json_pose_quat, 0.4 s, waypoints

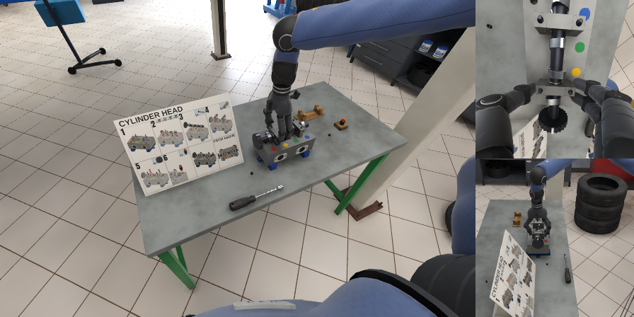R 725 -299 968, -1 -1 -100, -97 -22 1, 64, tips 0 -44 177, 15 43 178, -15 43 178. Base. Head -12 49. Camera 133 -23 1540, 64 -13 -76, -21 -98 0
{"arm": {"position": [0.725, -0.299, 0.968], "rotation": [0.009, 0.782, -0.624, -0.001], "gripper": 0.064, "thumb": [0.000, -0.044, 0.177], "index": [0.015, 0.043, 0.178], "middle": [-0.015, 0.043, 0.178]}, "base": [0.000, 0.000, 0.000], "head": [-0.209, 0.855]}

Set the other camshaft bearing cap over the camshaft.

{"arm": {"rotation": [0.008, 0.781, -0.624, -0.001], "gripper": 0.152, "thumb": [0.000, -0.091, 0.177], "index": [0.015, 0.090, 0.178], "middle": [-0.015, 0.090, 0.178]}}
